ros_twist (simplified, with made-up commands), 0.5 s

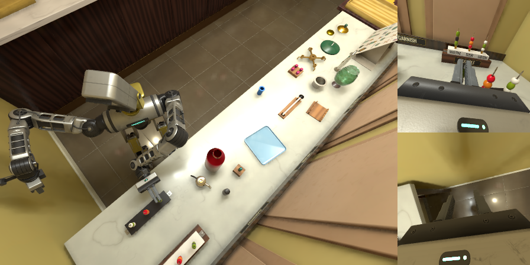R 236 -529 970, 13 -39 -91, -95 -31 0, 45. L 514 -38 944, 98 18 1, 18 -98 0, 7. Base. Camera 618 96 1905, -33 18 -92, 41 91 4

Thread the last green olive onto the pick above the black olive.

right_twist: {linear: {x: 0.000, y: 0.000, z: 0.000}, angular: {x: 0.00, y: 0.00, z: 0.00}}
right_gripper: {position: 0.045}
left_twist: {linear: {x: -0.012, y: -0.003, z: 0.007}, angular: {x: 0.00, y: 0.02, z: 0.00}}
left_gripper: {position: 0.014}
cmd_vel: {linear: {x: 0.000, y: 0.000}, angular: {z: 0.000}}
